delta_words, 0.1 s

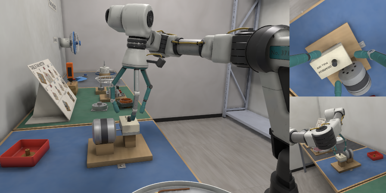R -45 217 651, -10 100 -1, -74 -8 -67, 79, tips 0 -46 199, 39 23 199, -39 24 199. Camera 357, 0 24 97, 100 0 0

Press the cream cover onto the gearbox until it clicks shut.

R right 18 up 39 away 2 tipnear 2 tipleft 10 close 1t500501500i500499500m500499500
